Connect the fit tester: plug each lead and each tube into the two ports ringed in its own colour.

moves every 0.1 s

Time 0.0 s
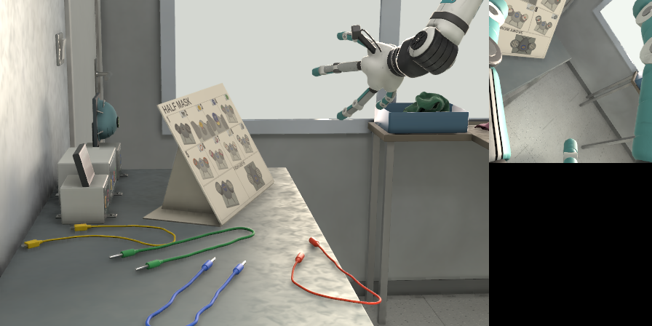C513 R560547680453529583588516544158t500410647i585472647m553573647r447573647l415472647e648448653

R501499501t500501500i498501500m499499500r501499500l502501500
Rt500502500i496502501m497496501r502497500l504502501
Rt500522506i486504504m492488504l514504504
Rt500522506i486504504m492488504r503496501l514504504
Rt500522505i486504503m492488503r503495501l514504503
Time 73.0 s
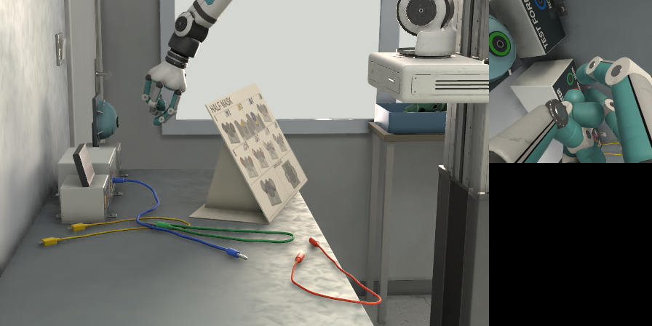C513 R442584770458591497535513407024t500531591i522493646m513518647r506496626l518503607e540459745

R507484506
R505490504
R503495503
hold
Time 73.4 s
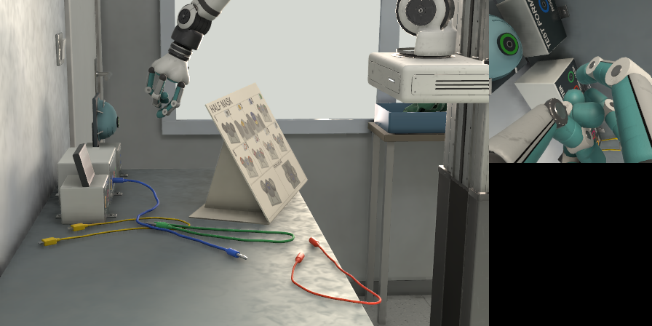C513 R444579773458591497535513407025t500531592i522493646m513518647r506496626l518503607e543456745

R501499500
hold
Rt500497508
R502499497499502501500
R502500494499505501500t500497509
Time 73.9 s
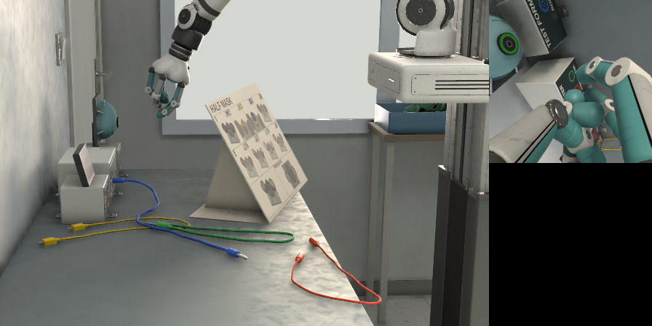C513 R444579772458591497534513407025t500531591i522493646m513518647r506496626l518503607e543456745

R502501489500510500500
R503502485500514499500
R503502482500517499500
R503503482500517499500
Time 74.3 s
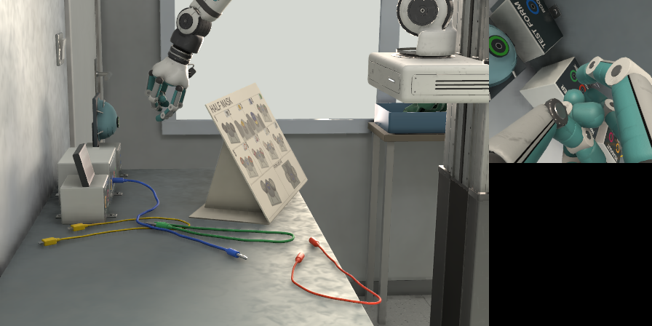C513 R445581766459591506512512402025t500531592i522493646m513518647r506496626l518503607e543454740

R503503482500517499500l503504491
R503503482500518499500
R503502482500518499500t500497508
R503503482499518499500
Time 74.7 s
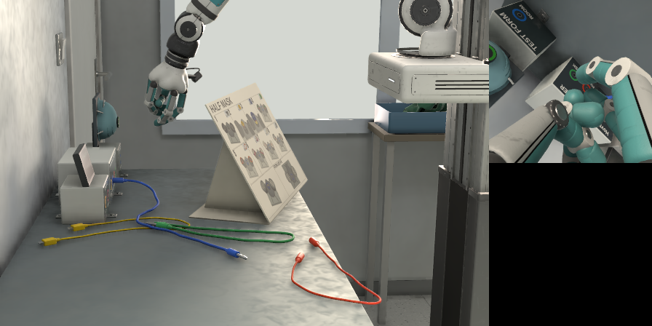C513 R446582758463592516487512402025t500531591i522493646m513518647r507496626l518503607e541454734

R504504481499520499500
R504504478499522499500t500497509
R504504476499524499500
R505505474499527499500
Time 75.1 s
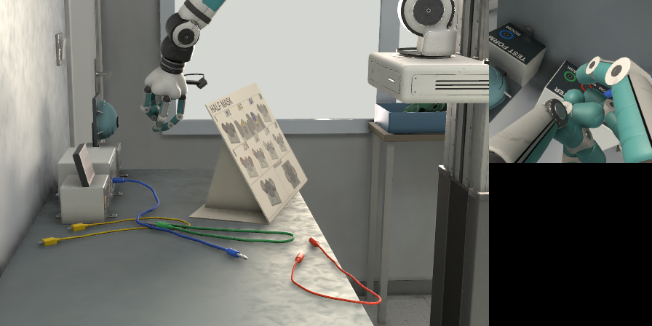C513 R447584749472592526456512411025t500532592i522493646m513518647r507496626l518503607e539455727

R505505472499528499500
R505505471499528499500
R505505471499529500500
R506506472498529500500t500496508
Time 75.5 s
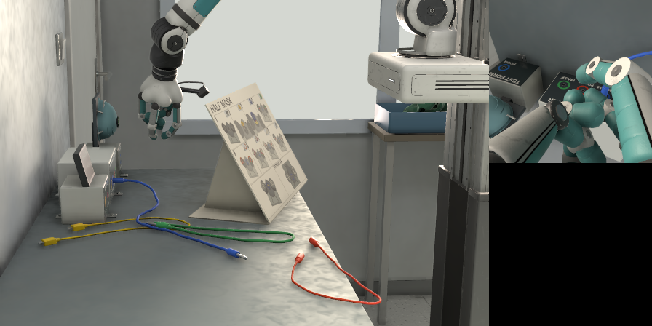C513 R450587736486593534423511437025t500532592i522493646m513518647r507496626l518503607e535459718

R506506472498528500500
R506506472498528499500
R505505471498528499500t500497509
R505505471498528500500
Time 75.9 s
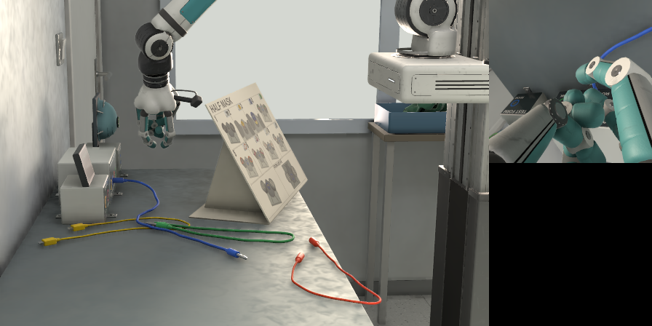C513 R452590723501594535404511474024t500531591i522493646m513518647r507496626l518503607e531466712

R506505471498528500500
R508505471498528500500
R509504470498528501500
R510504469499528501500
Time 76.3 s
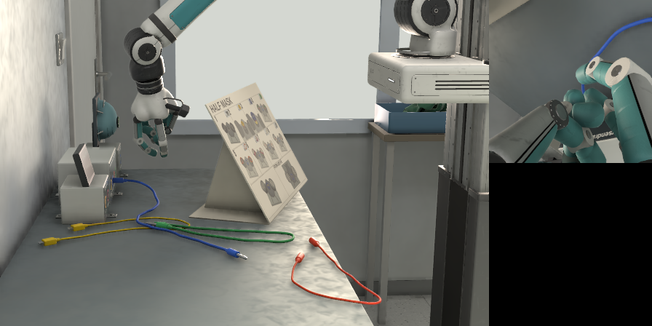C513 R455592712512594530401510510024t500531591i522493646m513518647r507496626l518503607e528472707

R511504468498528500500t500497508
R512504467498528500500
R514502466498528501500t500497509
R517502464498528501500
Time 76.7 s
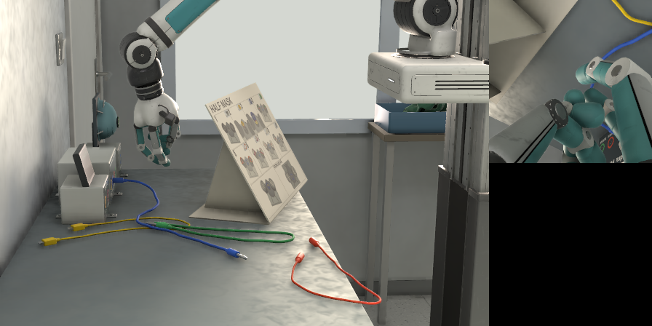C513 R461594694523595520416509554025t500531591i522493646m513518647r507496626l518503607e528475702

R518501463498528502500
R519501462499528502500
R520501462499528501500
R520500461498528501500
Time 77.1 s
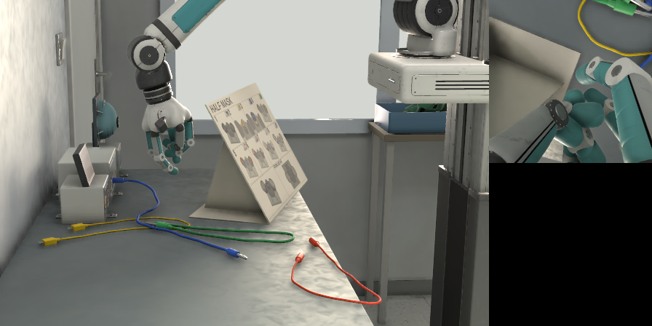C513 R468595679527596510441508580025t500531591i522493646m513518647r507496626l518503607e530473697

R520500461499528502500
R520500461499528502500t500497508
R519501461499528502500
R518500461499529502500t500497509
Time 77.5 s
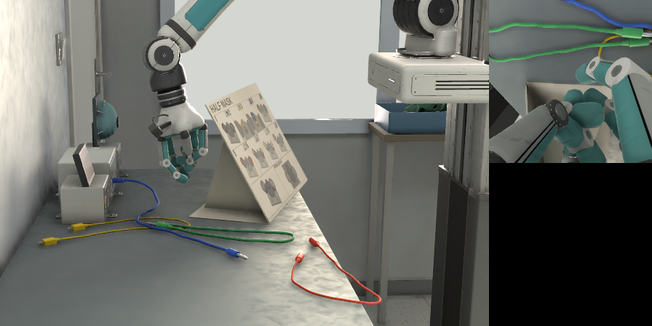C513 R477596659525597496484508598025t500531591i522493646m513518647r507496626l518503607e534470692

R519501461500529501500
R519500461500528501500
R519500461500527502500
R518500462500527502500
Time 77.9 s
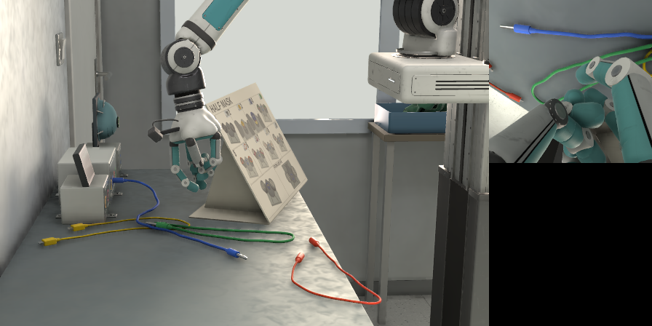C513 R484596644520597489520507598025t500532592i522493646m513518647r507496626l518503607e539466685

R517500466500525501500
R513500472500521501500
R511500478500516501500t500496508
R507500485500511501500
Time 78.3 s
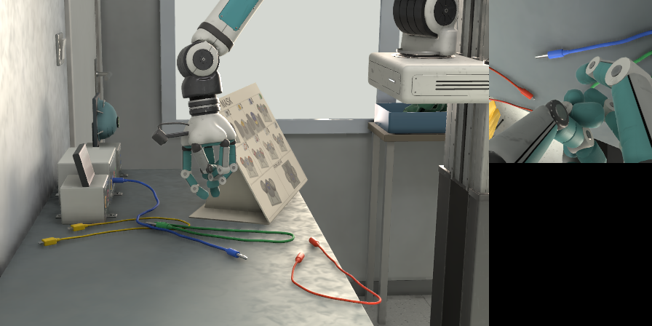C513 R489597630514598484549507587025t500532591i522493646m513518647r507496626l518503607e543465680

R505499492500507500500
Rt500497509
R502499500
R501499501
hold
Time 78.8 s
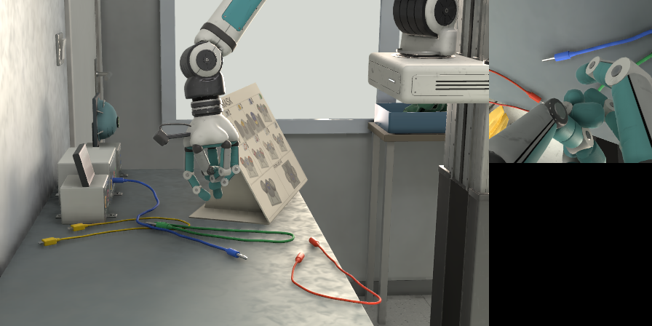C513 R490597628513598483555507584025t500531592i522493646m513518647r507496626l518503607e544465679

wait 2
R501499502t500497508
R501499503
Rt500497509
hold
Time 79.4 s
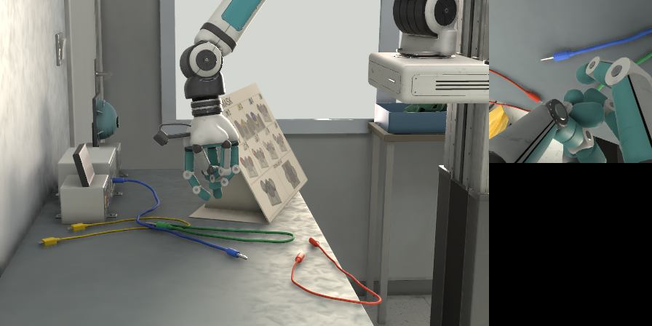C513 R490597628513598483554507584025t500531592i522493646m513518647r507496626l518503607e544464679

hold
R502503500
R504509498
R506517496
R508523494
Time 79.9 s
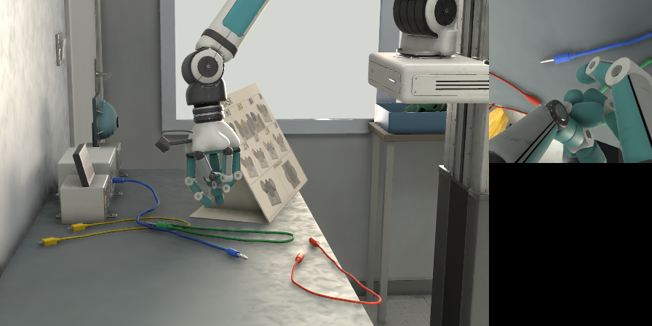C513 R491601627513598484554507584025t500531591i522493646m513518647r507496626l518503607e543467677

R509529493t500497508
R510531493
R509528494t500497509
R507523496500500501500
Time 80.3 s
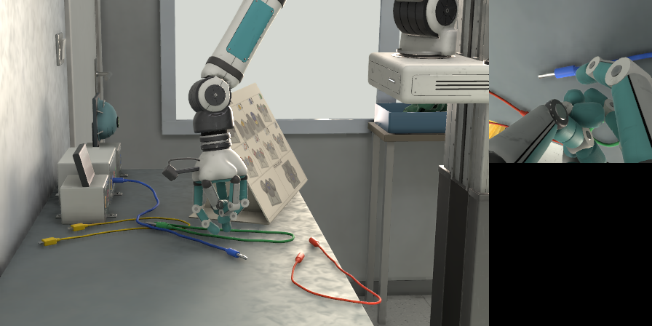C513 R495614624513598484554507584025t500531591i522493646m513518647r507496626l518503607e541475673

R505517498
R503513498
R503510499
R502507499
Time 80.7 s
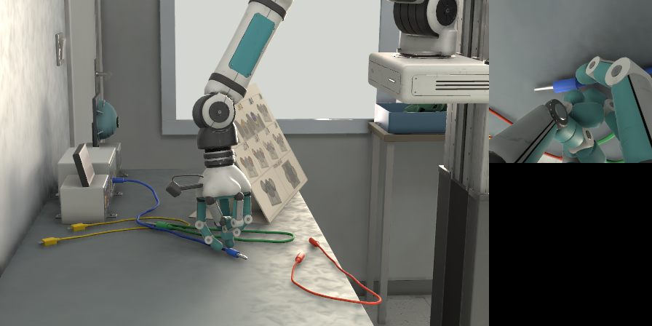C513 R496620622513598484554507584025t500531592i522493646m513518647r507496626l518503607e540480671

R502503500
Rt500496508
R501499501
hold
Rt500497509
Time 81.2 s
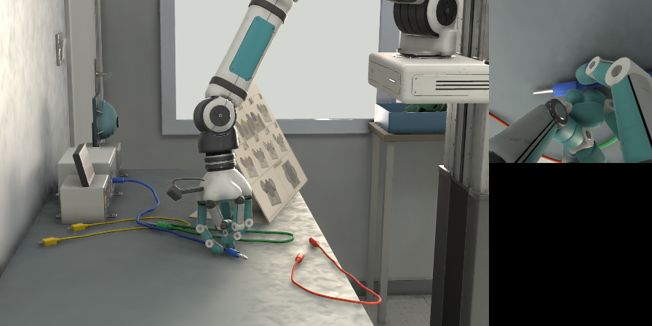C513 R496622622513598484554507584025t500531592i522493646m513518647r507496626l518503607e540480670

hold
R500498501
hold
R501498501
hold
Rt500497508
Ri494502500m497495500
Rt500497509
